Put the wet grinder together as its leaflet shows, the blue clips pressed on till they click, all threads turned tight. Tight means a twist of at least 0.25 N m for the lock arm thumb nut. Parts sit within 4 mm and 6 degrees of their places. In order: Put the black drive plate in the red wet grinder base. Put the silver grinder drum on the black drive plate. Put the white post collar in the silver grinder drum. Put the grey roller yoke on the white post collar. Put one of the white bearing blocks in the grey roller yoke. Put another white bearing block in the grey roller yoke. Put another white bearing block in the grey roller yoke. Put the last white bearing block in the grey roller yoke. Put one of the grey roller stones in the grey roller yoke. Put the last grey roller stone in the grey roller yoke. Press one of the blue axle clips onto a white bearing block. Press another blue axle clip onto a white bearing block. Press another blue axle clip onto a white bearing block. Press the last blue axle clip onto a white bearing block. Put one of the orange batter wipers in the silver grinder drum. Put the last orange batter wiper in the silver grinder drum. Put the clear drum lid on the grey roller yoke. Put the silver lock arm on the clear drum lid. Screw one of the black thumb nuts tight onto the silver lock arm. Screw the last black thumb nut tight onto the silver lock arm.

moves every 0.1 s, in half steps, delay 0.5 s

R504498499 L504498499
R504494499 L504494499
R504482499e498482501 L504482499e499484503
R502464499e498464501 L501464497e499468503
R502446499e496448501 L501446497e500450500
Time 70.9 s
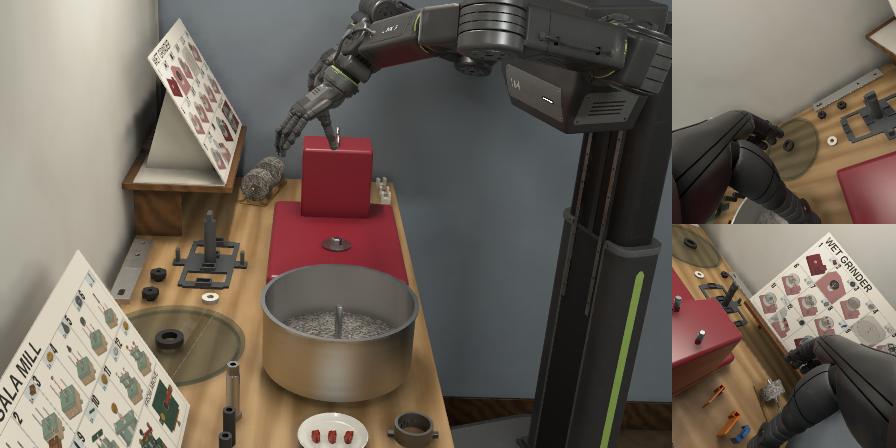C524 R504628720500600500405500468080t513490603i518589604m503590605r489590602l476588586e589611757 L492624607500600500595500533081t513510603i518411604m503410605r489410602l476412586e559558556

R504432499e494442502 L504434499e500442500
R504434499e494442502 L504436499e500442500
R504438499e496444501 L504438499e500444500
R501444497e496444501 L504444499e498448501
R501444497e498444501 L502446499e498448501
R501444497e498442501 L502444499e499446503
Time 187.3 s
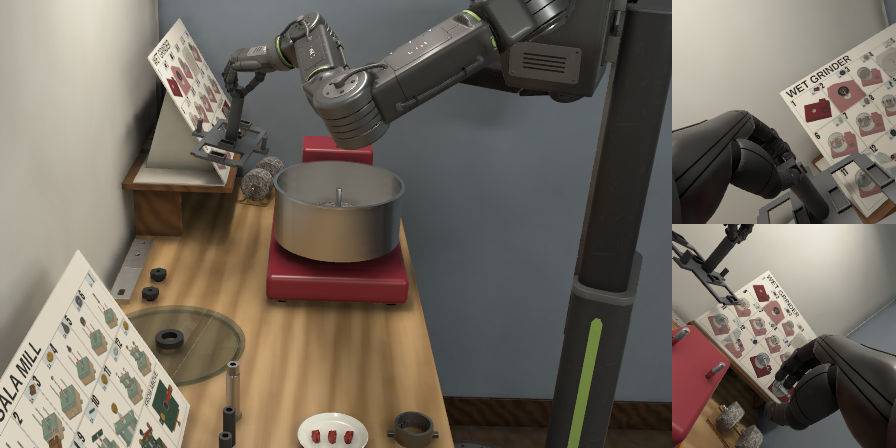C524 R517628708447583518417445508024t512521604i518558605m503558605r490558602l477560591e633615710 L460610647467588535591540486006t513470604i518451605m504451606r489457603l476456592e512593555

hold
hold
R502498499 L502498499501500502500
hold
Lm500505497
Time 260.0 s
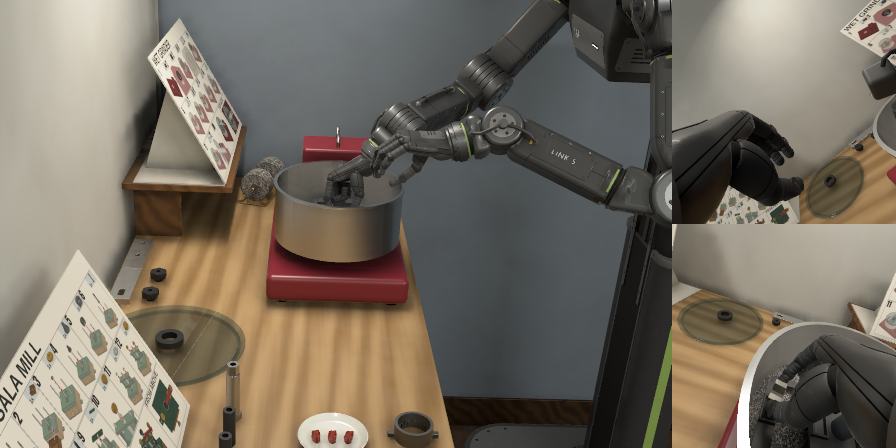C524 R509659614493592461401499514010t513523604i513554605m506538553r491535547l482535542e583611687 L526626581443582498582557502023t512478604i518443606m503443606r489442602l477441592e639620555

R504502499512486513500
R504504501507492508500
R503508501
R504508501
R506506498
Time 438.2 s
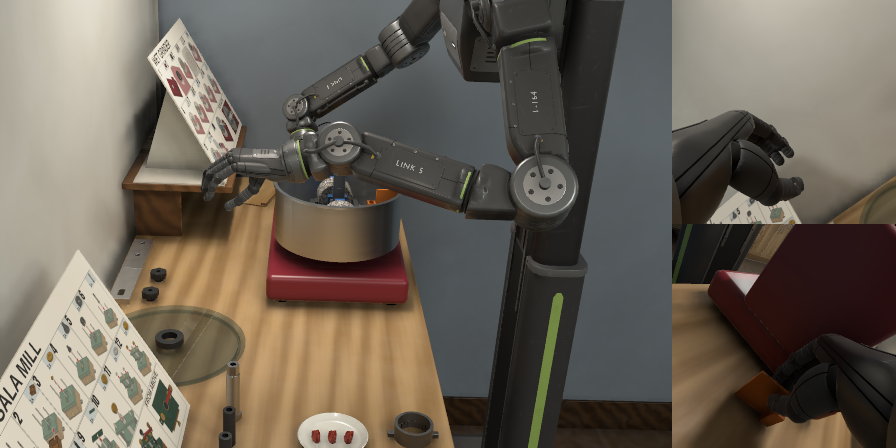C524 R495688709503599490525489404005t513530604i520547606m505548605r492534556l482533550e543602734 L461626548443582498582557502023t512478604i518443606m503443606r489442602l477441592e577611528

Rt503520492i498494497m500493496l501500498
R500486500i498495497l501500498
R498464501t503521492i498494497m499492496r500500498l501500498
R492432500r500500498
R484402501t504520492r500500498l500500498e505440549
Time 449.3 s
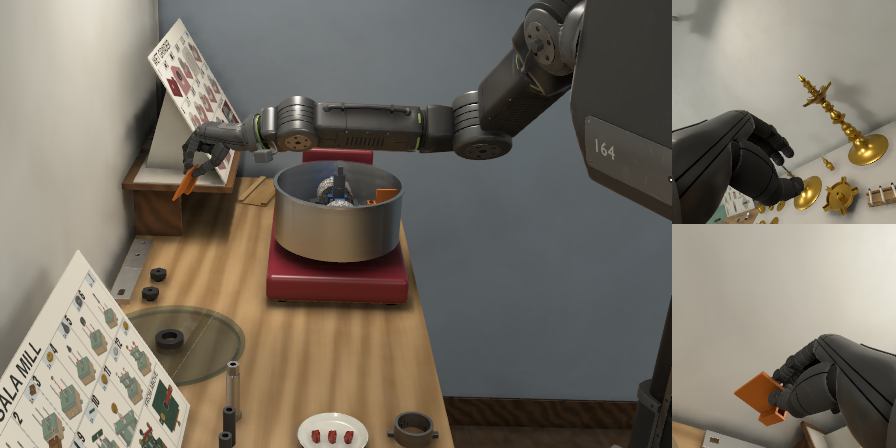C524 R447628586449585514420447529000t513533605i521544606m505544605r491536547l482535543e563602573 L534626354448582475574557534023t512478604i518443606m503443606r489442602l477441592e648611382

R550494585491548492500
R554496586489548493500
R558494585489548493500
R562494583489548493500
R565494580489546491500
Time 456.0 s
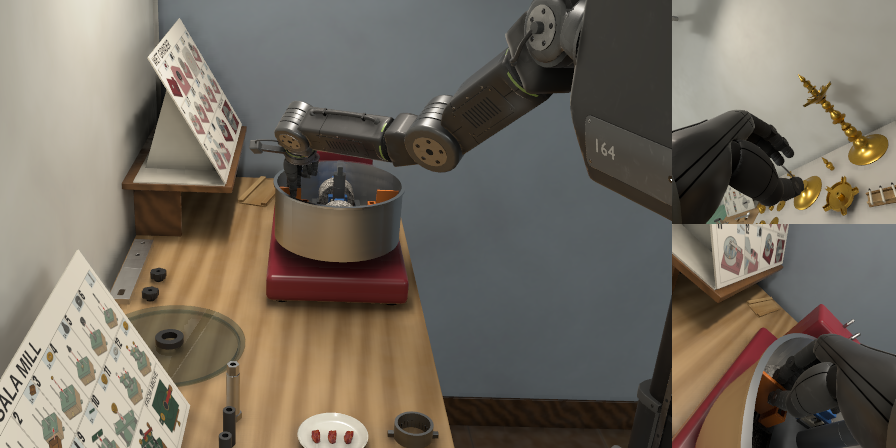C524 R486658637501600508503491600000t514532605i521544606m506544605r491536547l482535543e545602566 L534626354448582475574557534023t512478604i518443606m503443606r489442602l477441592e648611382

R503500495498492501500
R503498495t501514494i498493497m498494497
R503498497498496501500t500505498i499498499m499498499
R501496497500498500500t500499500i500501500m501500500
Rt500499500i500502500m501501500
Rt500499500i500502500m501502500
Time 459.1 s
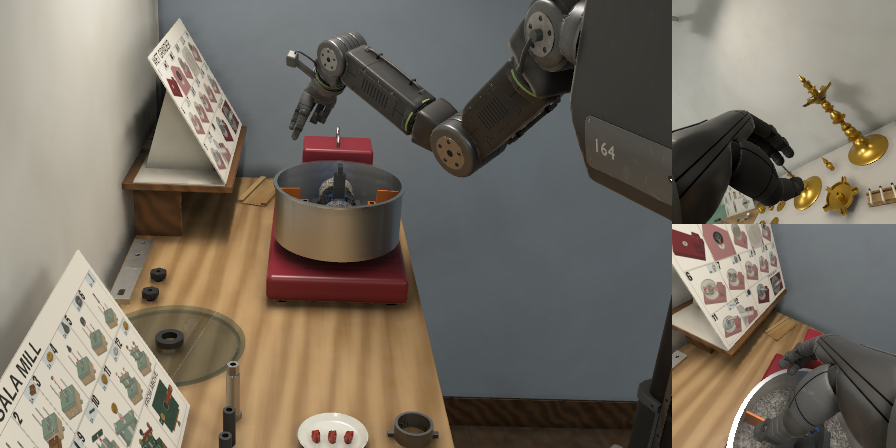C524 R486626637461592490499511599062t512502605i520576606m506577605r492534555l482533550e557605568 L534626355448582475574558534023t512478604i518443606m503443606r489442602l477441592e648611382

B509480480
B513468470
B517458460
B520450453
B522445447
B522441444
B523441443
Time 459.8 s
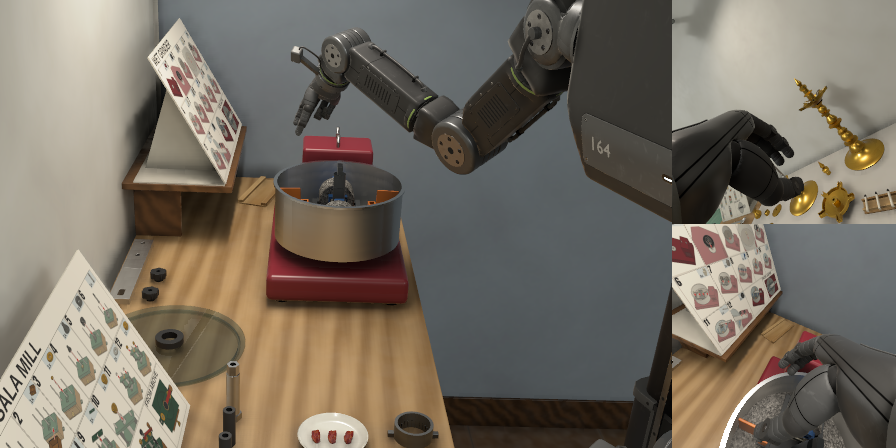C524 R490625648460592492504510599062t512502605i520576606m506577605r492534555l482533550e556605577 L523626363446582479576558531023t512478604i518443606m503443606r489442602l477441592e637611386

B522443446
B520448450
B518454456
B515463464
B511474475
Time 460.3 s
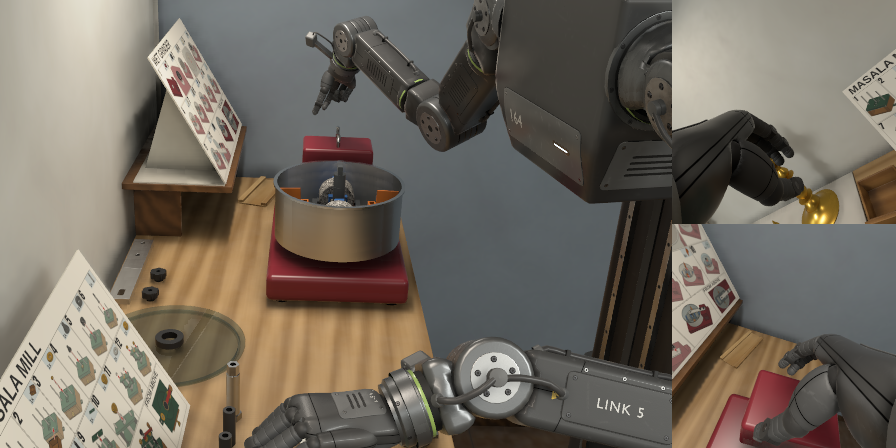C524 R500626688460592499521510597062t512502605i520576606m506577605r492534555l482533550e554605609 L483626402444582488580557517023t512478604i518443606m503443606r489442602l477441592e598611406

B506485486
hold
hold
hold
hold
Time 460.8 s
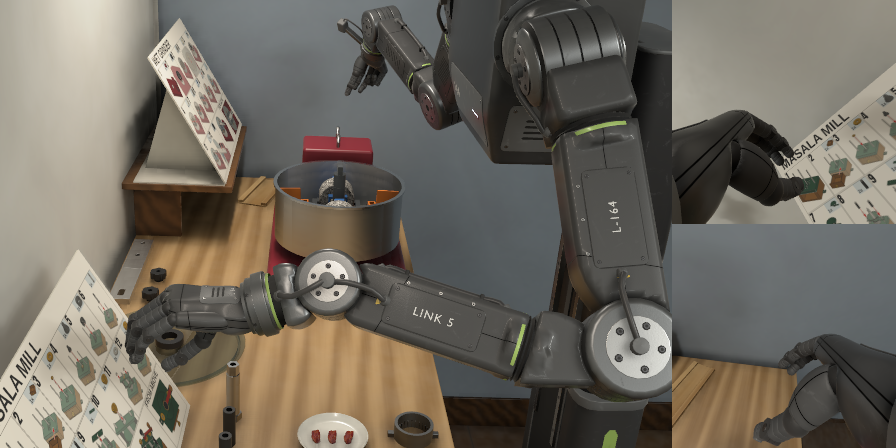C524 R518627725460592505537511592062t512502605i520576606m506577605r492534555l482533550e558606633 L454626446443582497582557503023t512478604i518443606m503443606r489442602l477441592e571610426

hold
hold
hold
hold
hold
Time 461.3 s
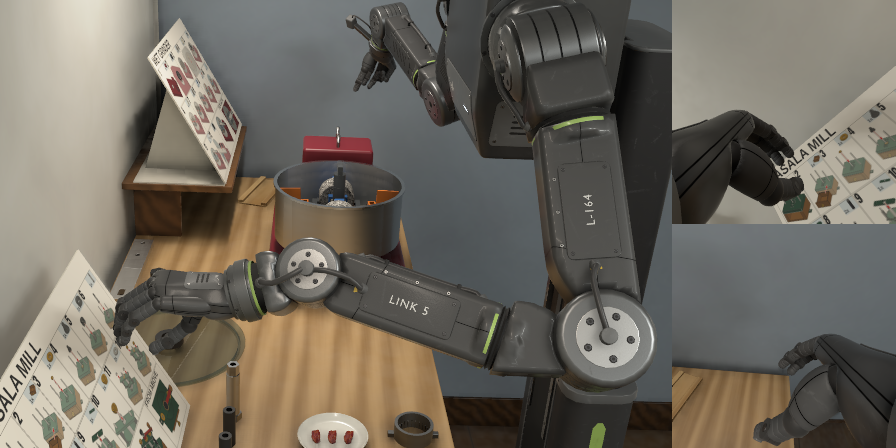C524 R520625725460592506538510592062t512502605i520576606m506577605r492534555l482533550e558605635 L453626446442582498582558503023t512478604i518443606m503443606r489442602l477441592e569611428

R480496483502496499500
R457494469502492499500
R426492450502486499500
R404490436504480499500
R389488426504478499500
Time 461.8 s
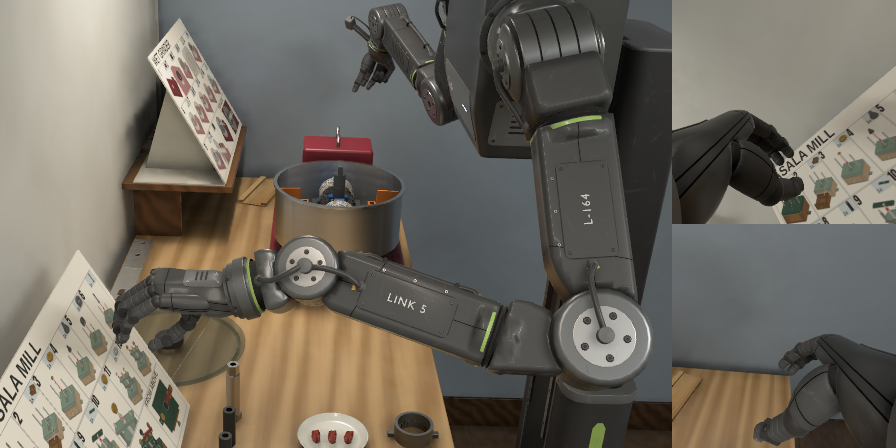C524 R520626726460592506538511592062t512502605i520576606m506577605r492534555l482533550e558605635 L453626447443582498582558503023t512478604i518443606m503443606r489442602l477441592e569611428

R384488419504476499500
R385490414504476501500e486508490
R391494406504474501500e508500500
R404504396507470502500e521506493
R420514385509466501500e524520476
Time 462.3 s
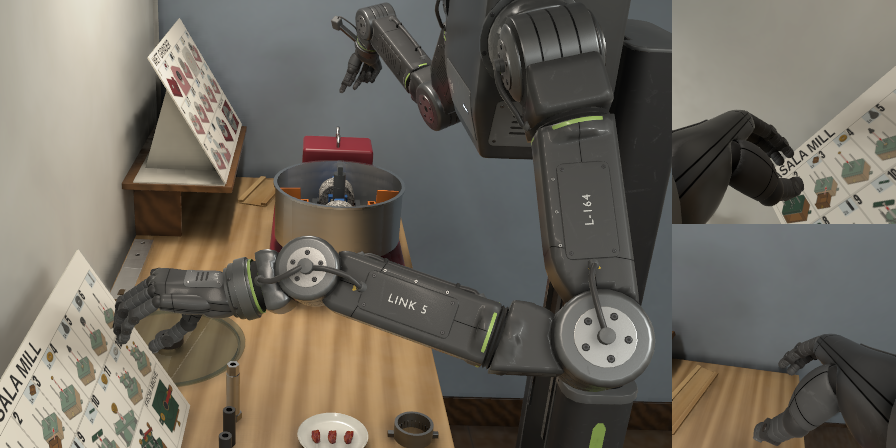C524 R505625716461592504529508595062t512502605i520576606m506577605r492534555l482533550e554608632 L453626447443582498582557503023t512478604i518443606m503443606r489442602l477441592e569611428

R437524373512462505500e531534457
R452530366514460506500e540540446
R467536362514458506500e552540438
R477540360514458506500e557536436
R484542361514458506500e559530435
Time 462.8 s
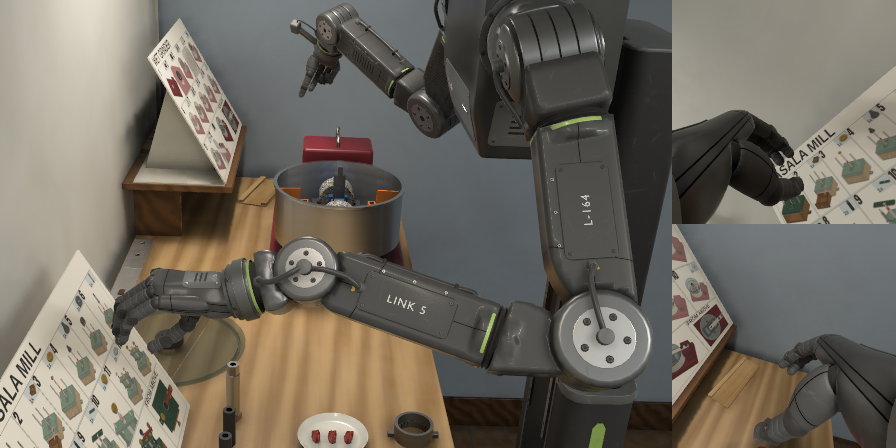C524 R483625697461592501511503599062t512502605i520576606m506577605r492534555l482533550e554611629 L453626447443582498582557503023t512478604i518443606m503443606r489442602l477441592e569611428

R484542361514460506500e558526438
R484542361514460506500e554520439
R484544361514460506500e551516442
R484544361514460506500e547512443
R484544361514460506500e542510447
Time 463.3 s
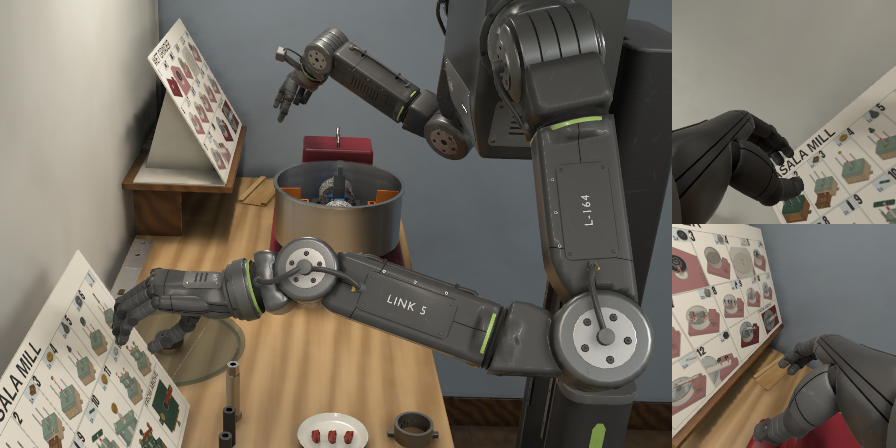C524 R476631672459591500485493599062t512502605i520576606m506577605r492534555l482533550e564618617 L453626447443582498582557503023t512478604i518443606m503443606r489442602l477441592e569611428

R485542360514460506500e538508448
R484542362514460506500e533502466
R484542362514460506500e529498480
R482546363514460506500e520500483
R478550364514458506500e507502489
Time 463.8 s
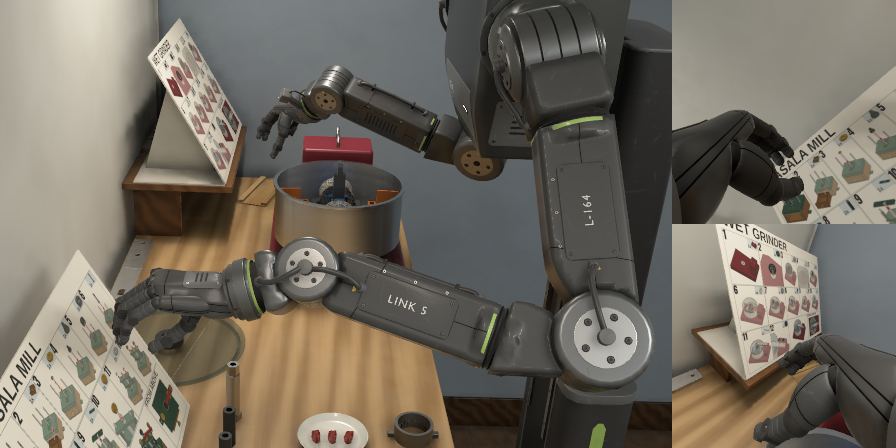C524 R471641641455590499457480588062t512502605i520576606m506577605r492534555l482533550e573622605 L453626447443582498582557503023t512478604i518443606m503443606r489442602l477441592e569611428

R473554368516458503500e492504496
R464558373515460495500e466510498
R456562380512464484500e440516496
R445568385511468474500e415520489
R437574392511470467500e397518484
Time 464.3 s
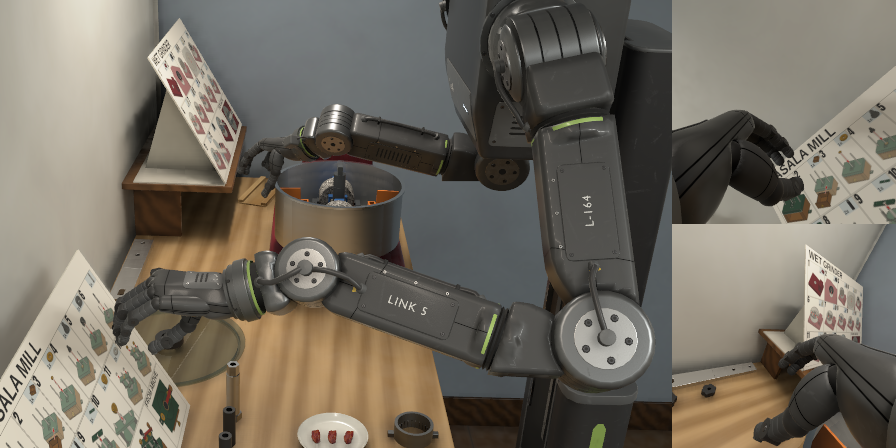C524 R467650613453588496436469570062t512502605i520576606m506577605r492534555l482533550e578622599 L453626447443582498582557503023t512478604i518443606m503443606r489442602l477441592e569611428

R432576396512472465500e381514481
R429578401511472463500e369504489
R430576405511472463500e362496487
R431574408512472465500e356484489
R439566420511476467500e362474489
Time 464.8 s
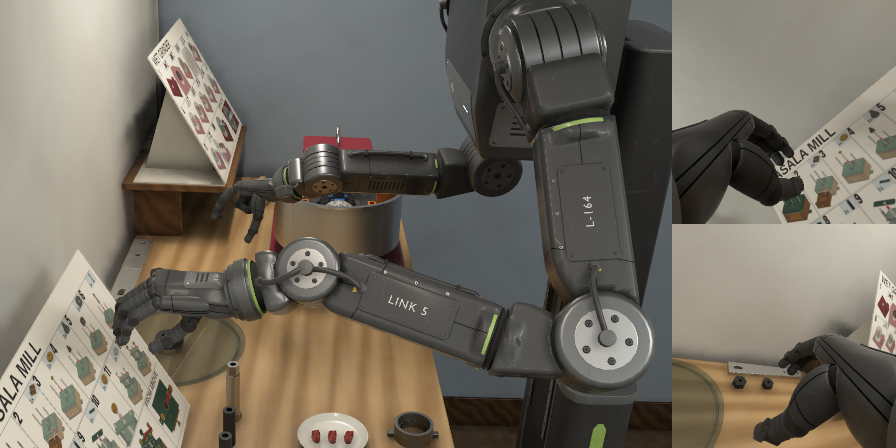C524 R459661590462592494419470551062t512502605i520576606m506577605r492534555l482533550e566626596 L453626447443582498582558503023t512478604i518443606m503443606r489442602l477441592e569611428

R448556435510480472500e379470481
R460542454506486479500
R473528469504490486500
R486514483
R496506493
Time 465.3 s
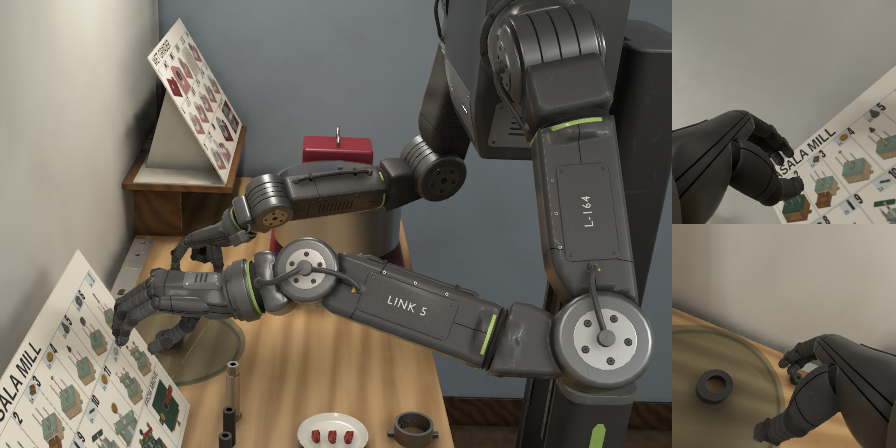C524 R445678569487599497406489532062t512502605i520576606m506577605r492534555l482533550e538625593 L453626447443582498582557503023t512478604i518443606m503443606r489442602l477441592e569611428

hold
hold
hold
hold
hold
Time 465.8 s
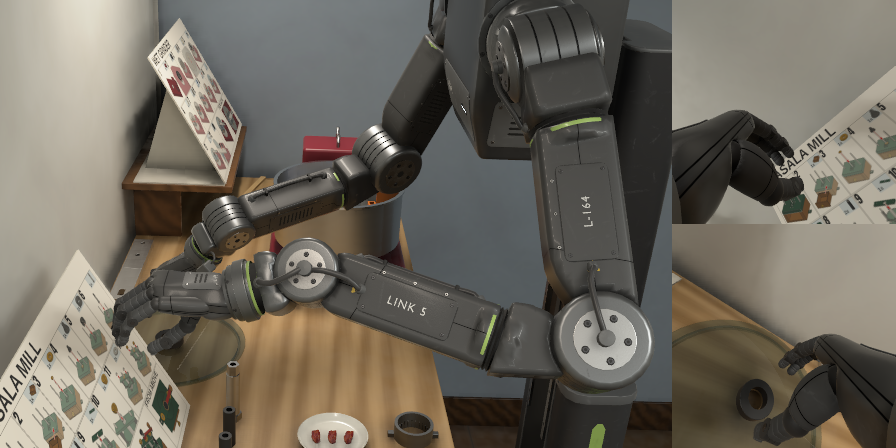C524 R438685560499600500403499524062t512502605i520576606m506577605r492534555l482533550e526621589 L453626447443582498582557503023t512478604i518443606m503443606r489442602l477441592e569611428

R501500504
hold
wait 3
R503516501
R501532502t500501500m500497500
R501546502499500498500t500503500i500498500
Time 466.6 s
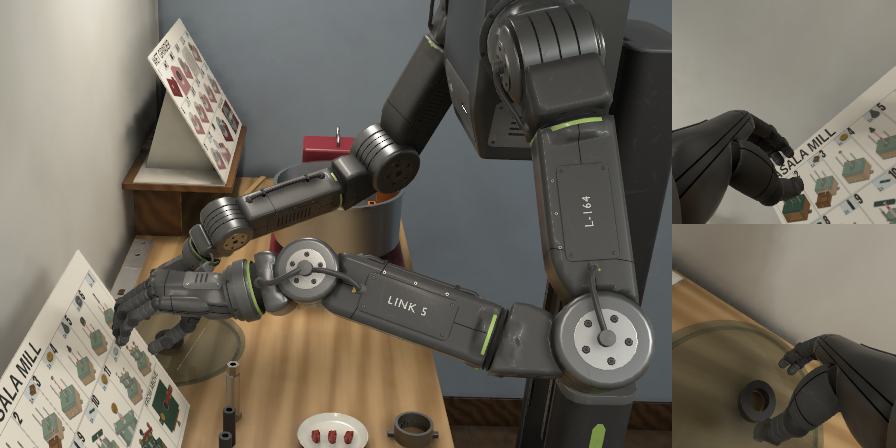C524 R438686560500600500403500524062t512502605i520576606m506577605r492534555l482533550e526621589 L453626447443582498582557503023t512478604i518443606m503443606r489442602l477441592e569611428

R501548502m500495500
R501540502t500503500m500495500
R501530502t500503500i500498500m500495500
Rt500503500m500495500
R502506499t500503500i500498500m500495500
R503502501t500503500i500498500m500495500
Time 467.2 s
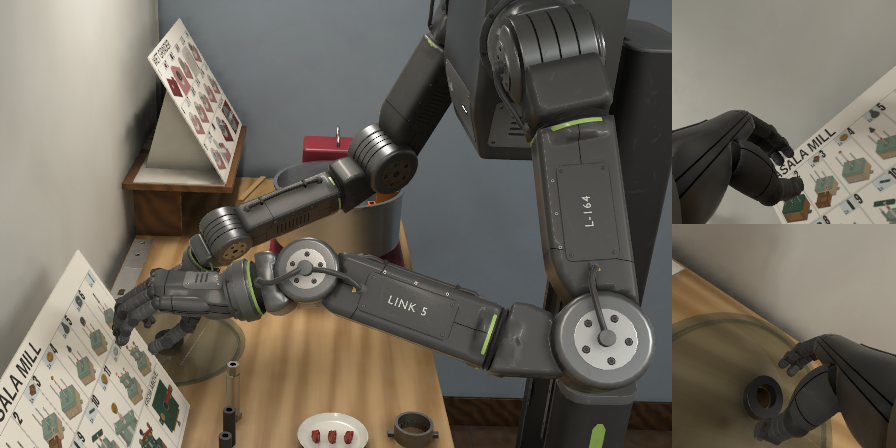C524 R438693561500600500403500524057t512504605i520575606m506573605r492534555l482533550e524621586 L453626447443582498582557503023t512478604i518443606m503443606r489442602l477441592e569611428

Rt500503500m500499500
Rt500503500i500497500
Rt500503500m500501500
Rt500504500
Ri500497500
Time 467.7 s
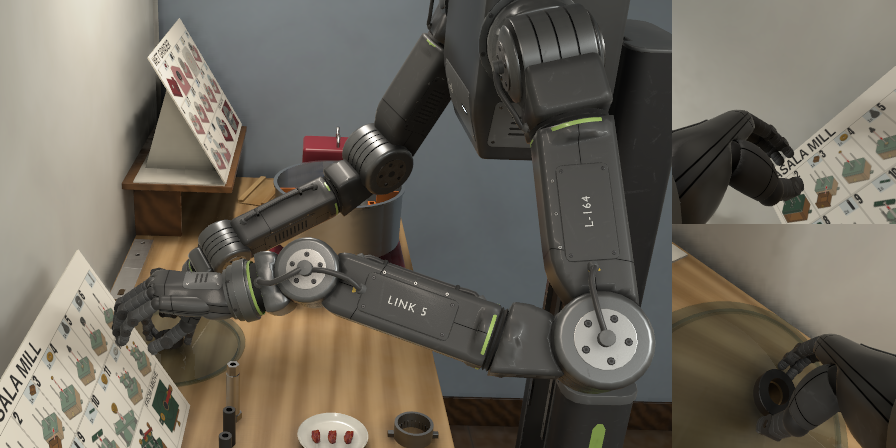C524 R438696561500600500403500524049t512508605i520572606m506567605r492534555l482533550e523620584 L453626447443582498582557503023t512478604i518443606m503443606r489442602l477441592e569611428

Rt500499500
hold
R501500502i499496500
hold
Ri500496500
Rt500499500i500495500
Ri500494500
Rt500500499i500499500m500499500
Rt501514498i499493498m500493498r500500499l501500499
Rt502528494i499487497m499487496r500500497l501500498
Rt503535490i498481496m499483495
Rl500500498
Rt503535489i498479495m500482495r500500498l500500498
Rr500500498
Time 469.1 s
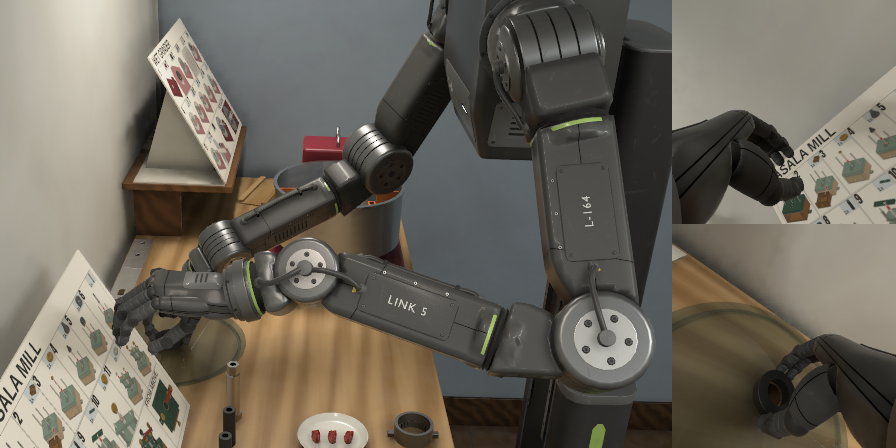C524 R437696561500600500403500524045t512509604i520566606m506567605r492534555l482533550e523620584 L453626447443582498582557503023t512478604i518443606m503443606r489442602l477441592e569611428

Rr500500498l501501498
hold
Rr500500498l500500498
R503486503
R506462506
R516432516499500504500t503536488r500501498l500501499
R533406532500502506500
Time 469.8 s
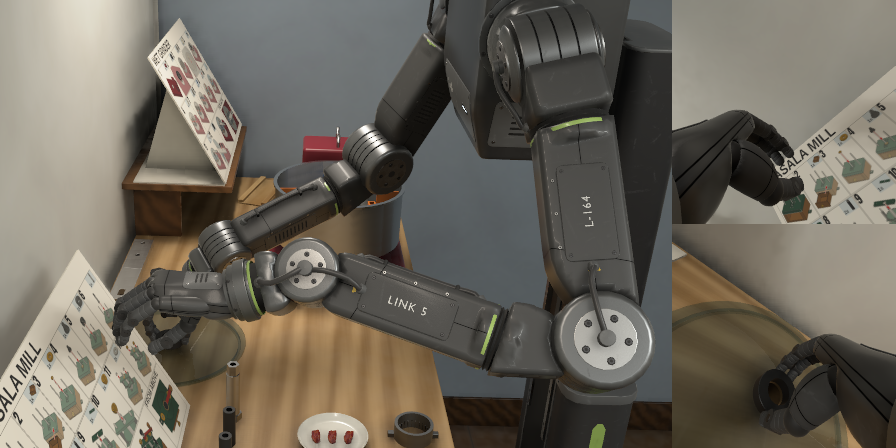C524 R438696561500600500403500524039t513512604i521565605m505564605r492534551l483534545e523620584 L453626447443582498582557503023t512478604i518443606m503443606r489442602l477441592e569611428

R548386546499504509500e569512581
R555378556499506511500e571506587
R558376557499506511500e568498583
R558378559499506511500e562492579
R558376559499506511500
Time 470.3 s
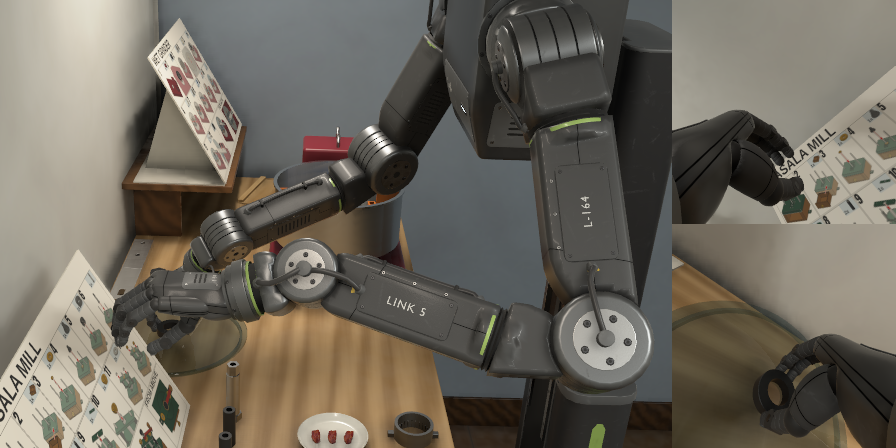C524 R440685564498600500403498524039t512512604i521565605m505564605r492534548l482535543e528622590 L453626447443582498582557503023t512478604i518443606m503443606r489442602l477441592e569611428

R560376559499506511500
R560376559499506511500
R560376559499506511500
R556382558499506509500
R551394557500506508500e536468560
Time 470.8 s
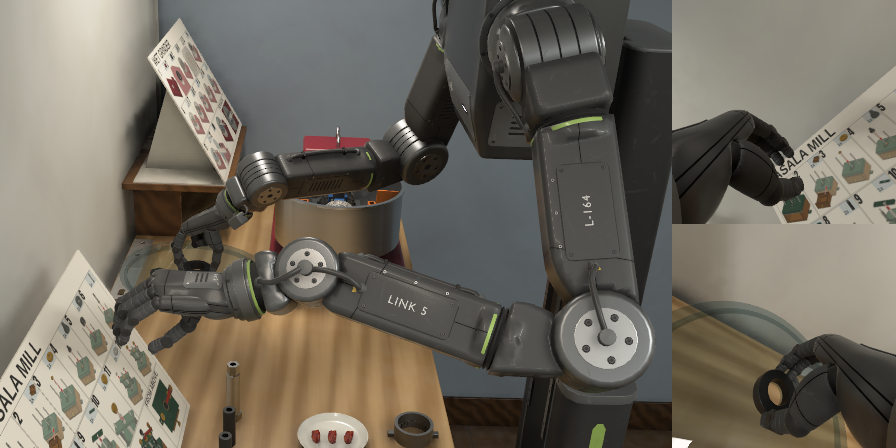C524 R452660575490600499405491528039t511512604i521565605m505564605r492535548l482535543e543622607 L453626447443582498582557503023t512478604i518443606m503443606r489442602l477441592e569611428

R545404555499506509500e550498505
R546416572499508511500t506536488r500501499l500501499e566508483
R548424592498512513500e579494505
R551440616498516515500e589470535
R551456629497518516500
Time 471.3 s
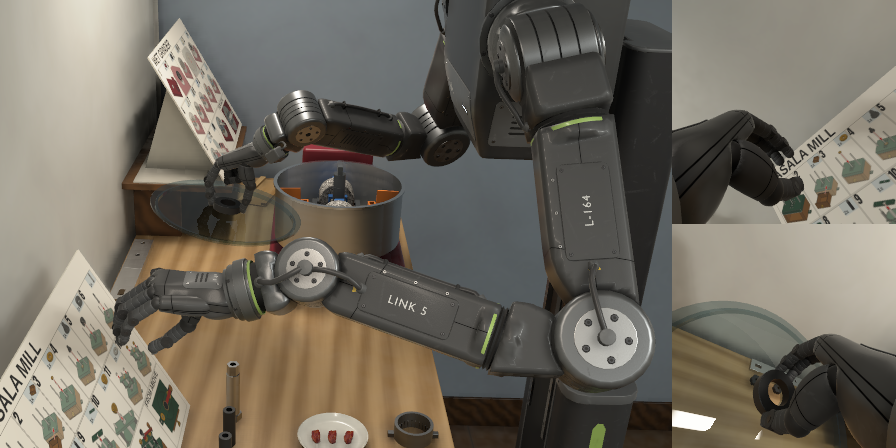C524 R462638586484599499407485532039t511512604i521565605m505564605r492535548l482535543e553617620 L453626447443582498582558503023t512478604i518443606m503443606r489442602l477441592e569611428

R556478633496518514500
R566492630496518508500
R584508614500514494500
R599520597502508480500
R609532579503504470500
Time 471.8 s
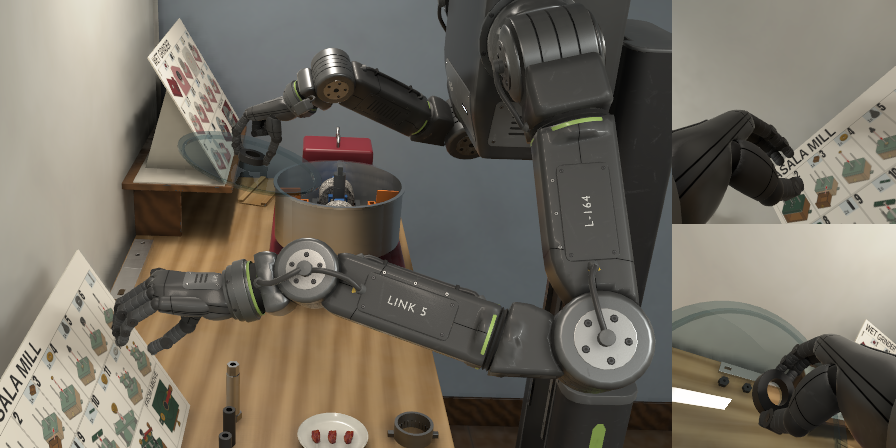C524 R471624605475597498411477540039t513512604i521565605m505564605r492535547l482536542e569614623 L453626447443582498582558503023t512478604i518443606m503443606r489442602l477441592e569611428

R614538569502502466500e587440498
R606538557502502468500e575446493
R595534548502500472500e562460483
R574526535502500479500e545474482
R552518526502500485500e529482487
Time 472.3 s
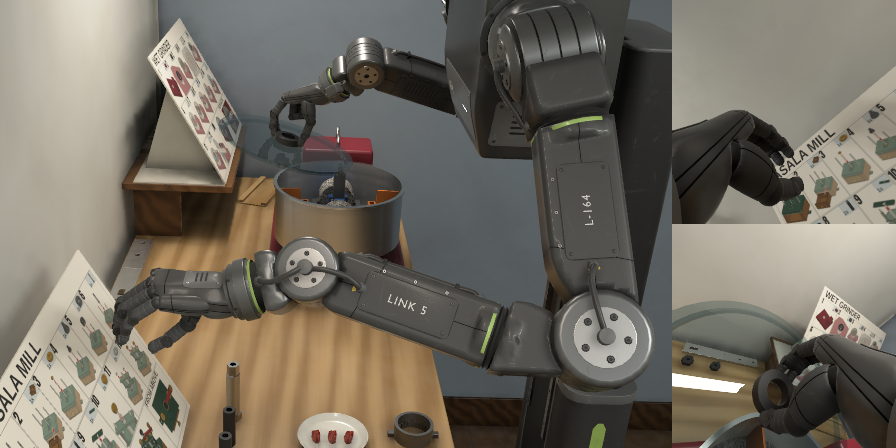C524 R490627628482598499413485547039t513512605i521565605m505564605r492535547l482536542e591602627 L453626447443582498582558503023t512478604i518443606m503443606r489442602l477441592e569611428

R532508515
hold
R507500502501502497500
hold
hold
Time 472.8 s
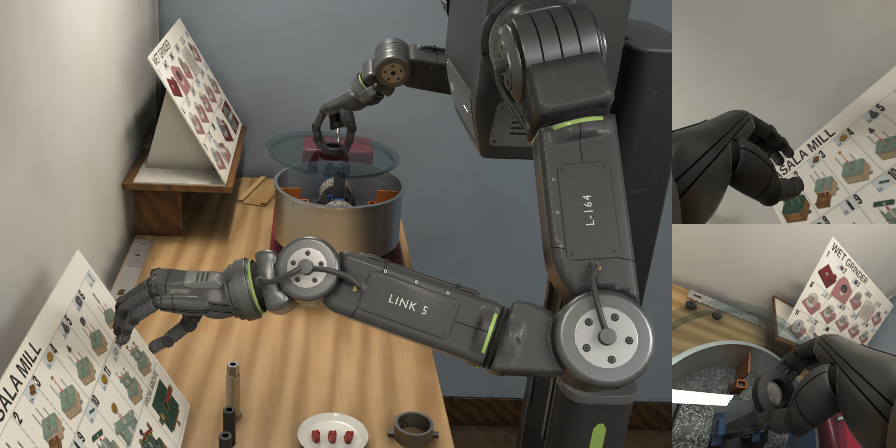C524 R507633637498600500412498547039t513512605i521565605m505564605r492535547l482536542e603594624 L453626447442582498582558503023t512478604i518443606m503443606r489442602l477441592e569611428

Rt503536488i497480495m500484495r499501500
R500500500
R500504500499500498500
R500508500
R500512500501500496500
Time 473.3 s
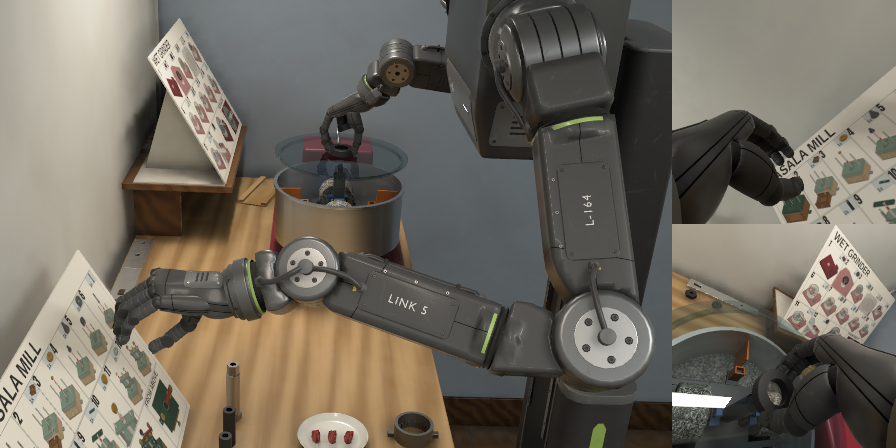C524 R508634637500600500412500548039t513512605i520565605m505564605r492536547l482536542e604593623 L453626447443582498582558503023t512478604i518443606m503443606r489442602l477441592e569611428

R502512499
R502514499
R502512499
R502512499
R502512499
R500512500
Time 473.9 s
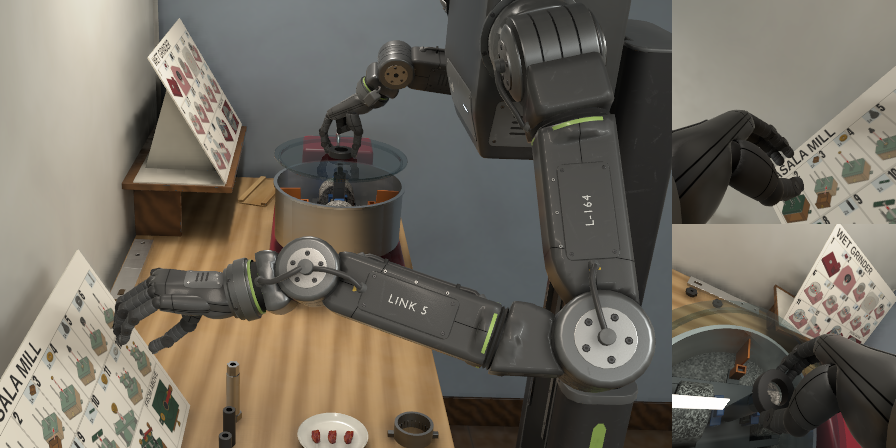C524 R508635638501600501412501548039t513512604i520565605m506564605r491536547l482536542e603594624 L453626447443582498582558503023t512478604i518443606m503443606r489442602l477441592e569611428

R500512500
R499512498
R501514497
R501514497
R502512499
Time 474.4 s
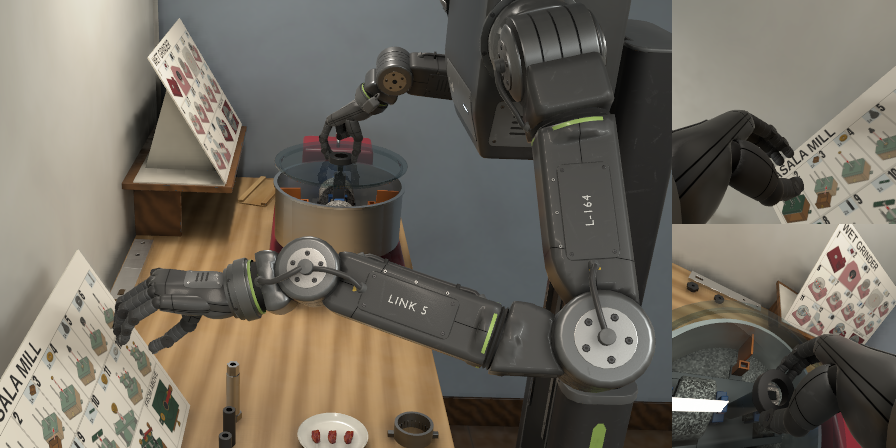C524 R508639638502600501412501548039t513512604i520565605m506564605r491536547l482536542e603595623 L453626447443582498582558503023t512478604i518443606m503443606r489442602l477441592e569611428

R502512499
R502512499
R502512499t502536488
R502512499
R502512499
